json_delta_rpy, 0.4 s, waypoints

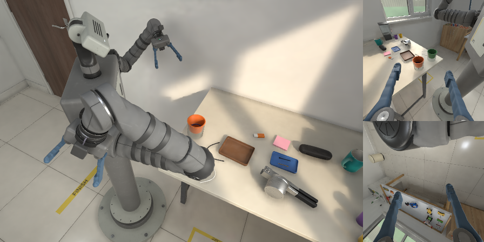R 17 -411 422, -51 -1 -86, 81 -35 -48, 124. L 348 292 311, 23 -88 -41, -97 -17 -16, 124. Camera 249 -767 944, 12 69 -72, 99 -15 2

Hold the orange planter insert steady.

{"right": {"position": {"x": 17.7, "y": 87.3, "z": 90.3}, "rotation": {"roll": -1.8, "pitch": 28.8, "yaw": -32.2}}, "left": {"position": {"x": 0.1, "y": 0.0, "z": 0.0}}}
